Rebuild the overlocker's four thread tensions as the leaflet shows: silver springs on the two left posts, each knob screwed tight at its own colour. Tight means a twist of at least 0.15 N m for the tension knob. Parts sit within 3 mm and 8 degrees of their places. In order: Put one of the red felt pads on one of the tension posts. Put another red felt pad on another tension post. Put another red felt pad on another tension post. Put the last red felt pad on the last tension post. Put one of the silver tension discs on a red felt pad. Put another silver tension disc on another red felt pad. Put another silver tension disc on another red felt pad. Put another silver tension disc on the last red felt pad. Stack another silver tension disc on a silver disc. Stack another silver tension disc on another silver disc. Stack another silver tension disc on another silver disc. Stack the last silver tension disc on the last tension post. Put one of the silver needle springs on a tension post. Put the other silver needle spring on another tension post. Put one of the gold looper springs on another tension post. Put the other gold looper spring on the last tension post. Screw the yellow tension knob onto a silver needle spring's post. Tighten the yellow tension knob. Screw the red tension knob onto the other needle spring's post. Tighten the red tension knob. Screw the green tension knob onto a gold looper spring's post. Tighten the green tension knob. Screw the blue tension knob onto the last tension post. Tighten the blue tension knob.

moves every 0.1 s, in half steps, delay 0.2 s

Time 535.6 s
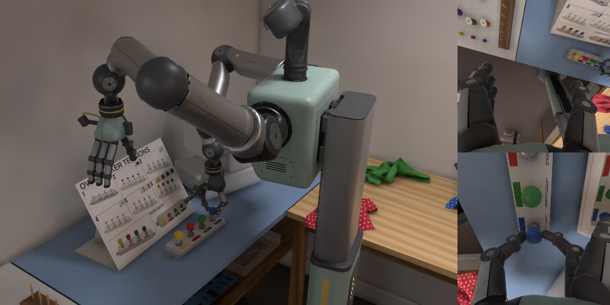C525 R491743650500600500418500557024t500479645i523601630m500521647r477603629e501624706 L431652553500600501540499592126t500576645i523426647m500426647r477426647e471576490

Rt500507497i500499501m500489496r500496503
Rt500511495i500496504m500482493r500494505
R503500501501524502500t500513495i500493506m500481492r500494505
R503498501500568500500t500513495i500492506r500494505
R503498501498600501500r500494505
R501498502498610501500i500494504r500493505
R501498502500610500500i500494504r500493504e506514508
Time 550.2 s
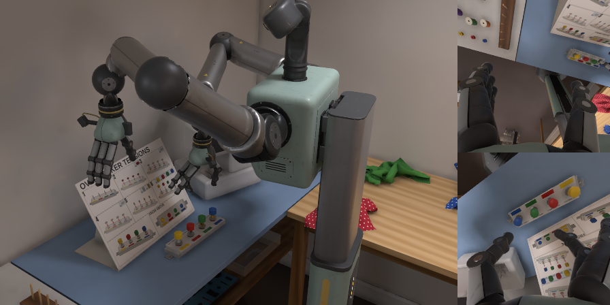C525 R482713638500600500414500450070t500456645i523602629m500543646r477603629e499611703 L431653553500600501540499592126t500576645i523426647m500426647r477426647e471576491

hold
hold
hold
hold
hold
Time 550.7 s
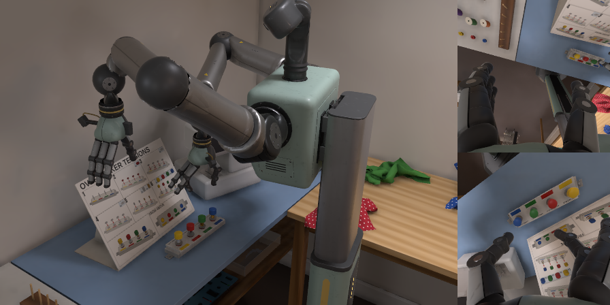C525 R482712638500600500414500450070t500456645i523602629m500543646r477603629e499611702 L431652553500600501540499592126t500576645i523426647m500426647r477426647e471576490

hold
hold
hold
hold
hold
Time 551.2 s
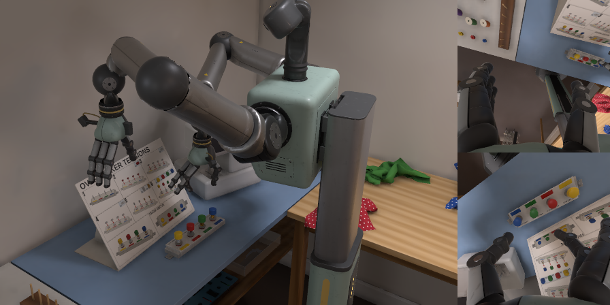C525 R482712638500600500414500450070t500456645i523602629m500543646r477603629e499611702 L431652553500600501540499592126t500576645i523426647m500426647r477426647e471576490

hold
hold
hold
hold
hold
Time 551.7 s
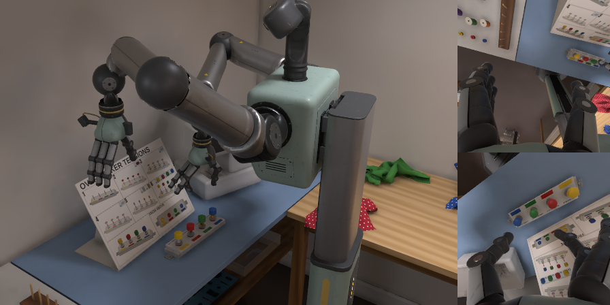C525 R482712638500600500414500450070t500456645i523602629m500543646r477603629e499611702 L431653553500600501540499592126t500576645i523426647m500426647r477426647e471576490

done
